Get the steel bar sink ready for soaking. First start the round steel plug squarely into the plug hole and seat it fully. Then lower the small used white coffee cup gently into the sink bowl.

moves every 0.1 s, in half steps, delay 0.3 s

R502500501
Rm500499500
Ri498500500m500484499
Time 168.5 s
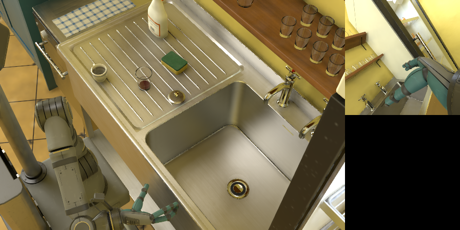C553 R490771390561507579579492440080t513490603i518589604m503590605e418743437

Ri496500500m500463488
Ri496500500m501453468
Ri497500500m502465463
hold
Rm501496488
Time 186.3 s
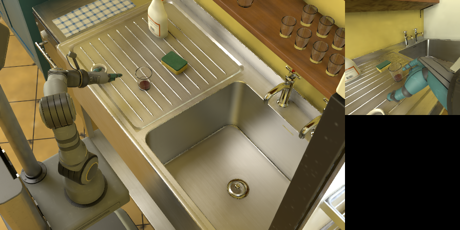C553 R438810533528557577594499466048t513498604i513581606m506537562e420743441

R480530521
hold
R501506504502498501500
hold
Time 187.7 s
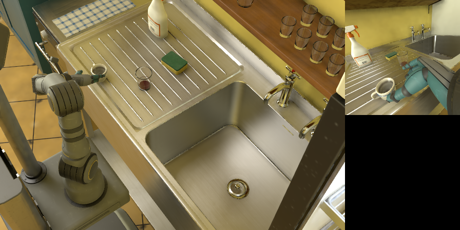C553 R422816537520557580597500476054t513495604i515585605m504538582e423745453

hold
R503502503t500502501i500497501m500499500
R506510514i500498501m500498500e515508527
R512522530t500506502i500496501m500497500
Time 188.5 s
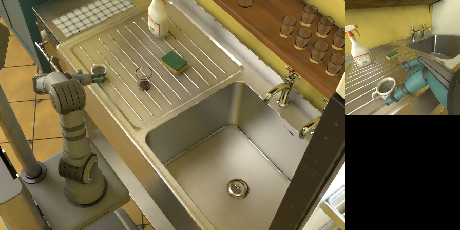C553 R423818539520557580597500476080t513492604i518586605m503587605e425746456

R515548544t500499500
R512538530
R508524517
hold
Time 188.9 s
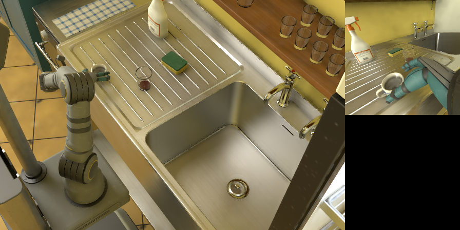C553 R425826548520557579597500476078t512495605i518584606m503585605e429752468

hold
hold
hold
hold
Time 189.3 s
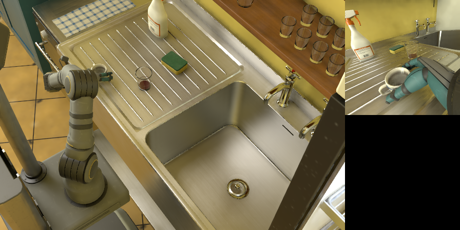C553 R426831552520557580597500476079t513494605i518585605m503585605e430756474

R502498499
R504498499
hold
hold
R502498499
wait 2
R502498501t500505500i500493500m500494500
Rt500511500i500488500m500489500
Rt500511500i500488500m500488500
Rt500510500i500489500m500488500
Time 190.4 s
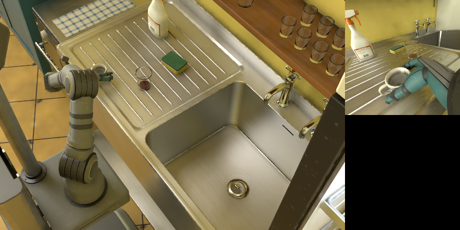C553 R427831552520557580597500476079t513494605i518585605m503585605e430756474

Rt500509500i500495500m500495500
Rt500499500i500501500m500495500
Rt500503500i500498500m500499500
Rt500508500i500494500m500498500
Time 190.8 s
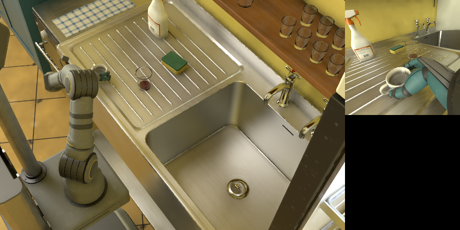C553 R427831552520557580597500476054t513505605i518572605m503571605e430756474

Rt501515499i500491499m500497499
Rt501515499m500496499
Rt501515499i500490499m500494499
hold
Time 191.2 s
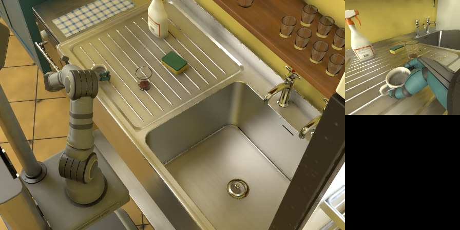C553 R427831552520557580597500476053t512505605i518571605m503571605e430756474

hold
R506474500500502500500
R513448497
R526414497500506500500
R541394495500506500500
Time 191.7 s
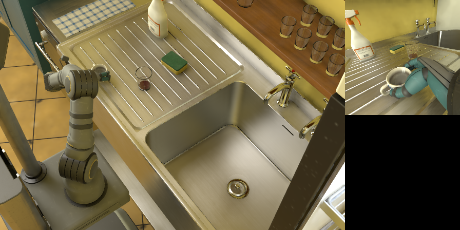C553 R427831552520557580597500476051t513507605i518571605m503571605e430756474

R562386492500508500500t501514499i499490500m500493499
R584390488500508500500
R604406485500510500500
R621424483500510500500
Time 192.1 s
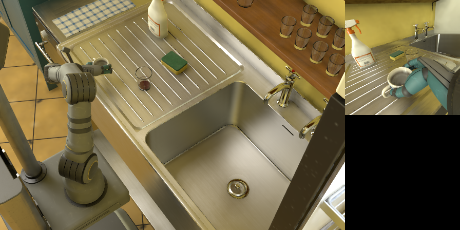C553 R431818552522557579596500473049t512508605i518570605m503570605e430751467

R631444482500508500500
R640460480500508500500
R645476479500508500500
R647486478501508498500
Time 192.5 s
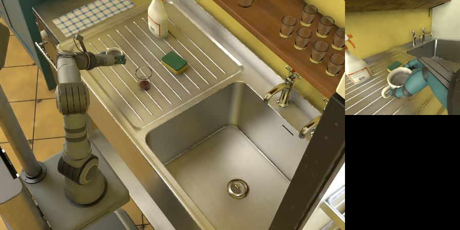C553 R447804550526558578595500469049t513507605i517569606m503570605e428746453

R646492476501508498500
R645498471500508500500
R644502465500508500500
R644508459502508501500
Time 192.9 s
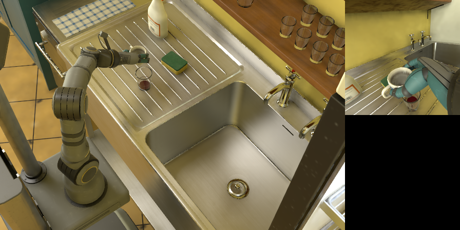C553 R470800547529558576594500465049t513507605i517569606m503570605e427744447

R641512454500508500500
R639516447500508500500
R634522441500508500500
R630526434500508500500
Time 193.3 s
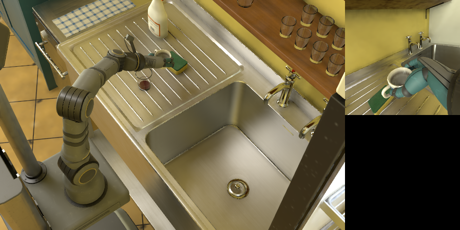C553 R493800542532558575592500461049t513507605i517569606m503570605e431744447

R623532428500508500500
R619538423500508500500
R615546420
R611554419500506500500
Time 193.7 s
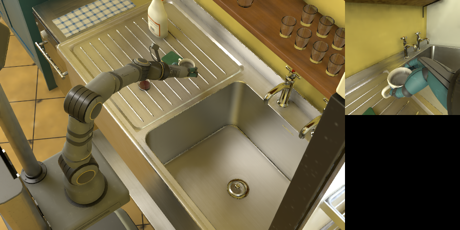C553 R514804533535558574590500457049t513507605i517569606m503570605e436745448

R604566423500506500500
R597580427500506500500
R588596437500506500500e585540498
R577608444500506500500
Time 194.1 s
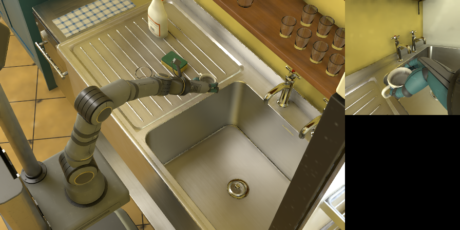C553 R533811521538558573589500454049t513507605i517569606m503570605e443747448

R565620458
R552628469
R541636478
R531640484
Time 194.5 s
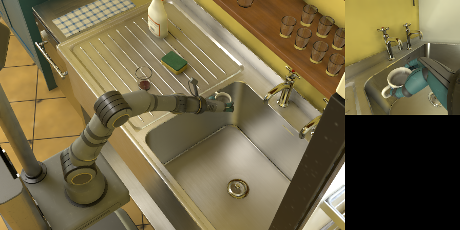C553 R547827511540558571587500451049t513507605i517569606m503570605e456753449

R524644490
R519644491
R514646494
R512646493
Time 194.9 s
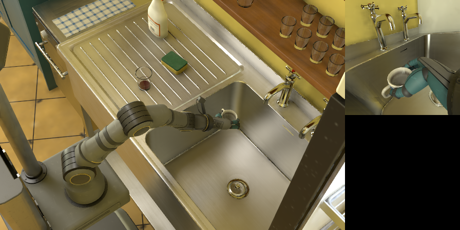C553 R554849508540558571587500451049t513507605i517569606m503570605e471765449

R507646496500502500500
R505642495
R503630497
R503612497
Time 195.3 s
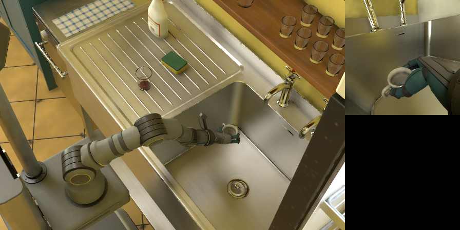C553 R556872507540558571587500451049t513507605i517569606m503570605e482782451

R501586498
R501562498
R501544498
R501534498
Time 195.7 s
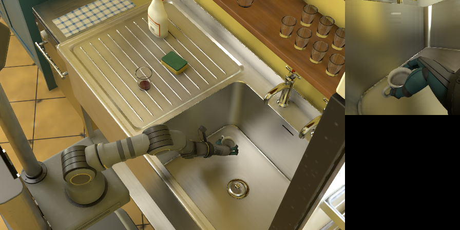C553 R557892506541558571587500450049t513507605i517569606m503570605e486800453

R500522500
hold
hold
hold
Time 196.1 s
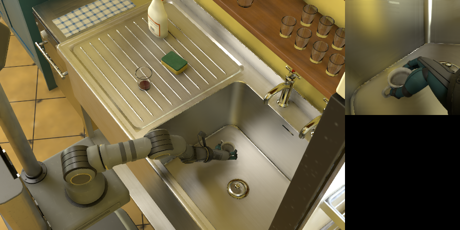C553 R557900506541558571587500450049t513507605i517569606m503570605e487808454

hold
Rt500507500i500495500m500497500
R501500498t499500500i499500500m499500500
R501498498t500499500i500501500m500501500
Rt500499500i500502500m500502500
R500496500t500499500i500502500m500502500
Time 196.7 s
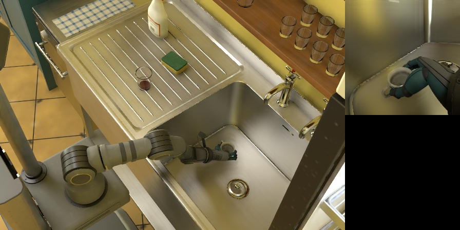C553 R557901506541558571587500450049t513507605i518569606m503570605e487809455

R500492500t500498500i500503500m500503500
R496480493t500492500i500509500m500509500
R492466485t500489500i500512500m500512500
R489446478t500492500
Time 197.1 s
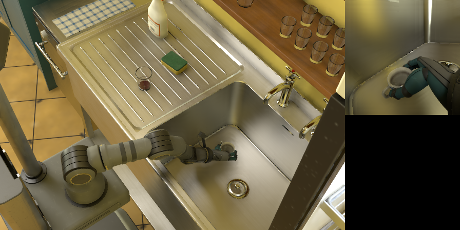C553 R557901506541558571587500450054t513505605i517571606m503572605e487809454

R485428477
R487404478
R489384480
R491368487
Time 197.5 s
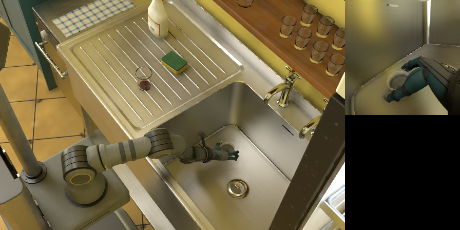C553 R556896505541558571586500450075t513495605i517583606m503583605e487804453

R494362492
R497358497
R499356498
R500356500
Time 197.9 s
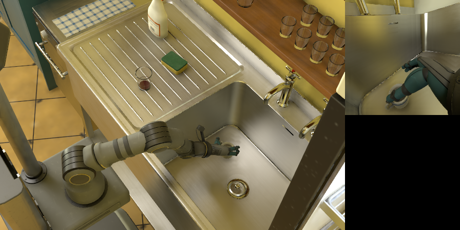C553 R554879501541558571586500450077t513495605i517584606m503584605e485788449

R500356500
R500358500
R500364500
R500384500
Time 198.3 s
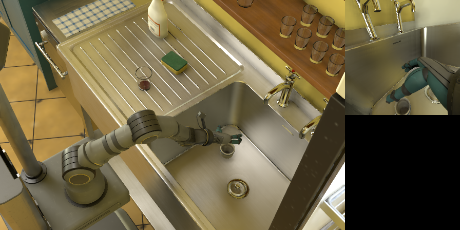C553 R554857501541558571586500450077t513495605i517584606m503584605e476770447

R500410500
R499444502
R500470500
hold
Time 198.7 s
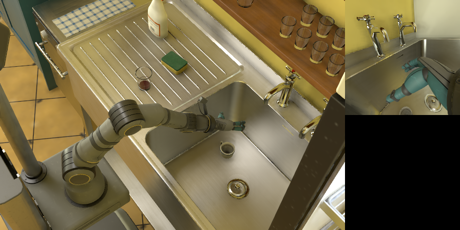C553 R554835501541558570586500450077t513495605i517584606m503584605e464758446

hold
hold
hold
hold
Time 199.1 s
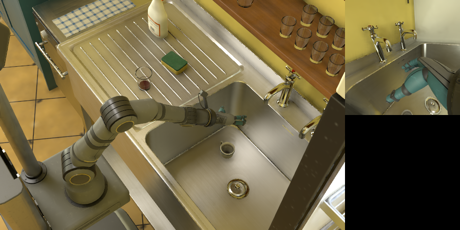C553 R554828501541558571586500450077t513495605i517584606m503584605e460755446

hold
hold
R500502500
hold
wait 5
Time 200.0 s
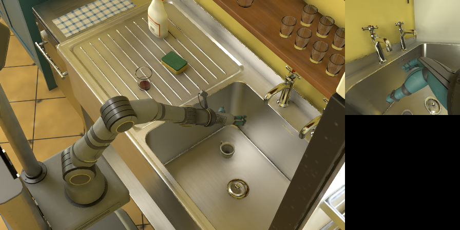C553 R554828501541558571586500450077t513495605i517584606m503584605e460755446

hold
hold
hold
hold
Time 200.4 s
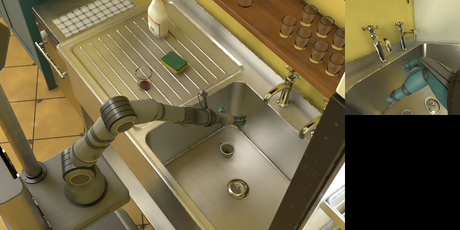C553 R554828501541558571586500450077t513495605i517584606m503584605e460755446

hold
hold
hold
hold
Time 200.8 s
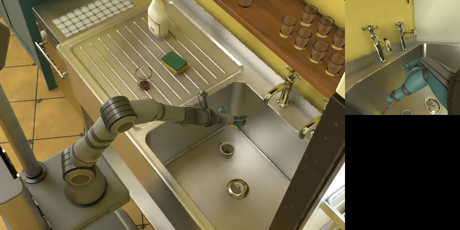C553 R554828501541558571586500450077t513495605i517584606m503584605e460755446

done
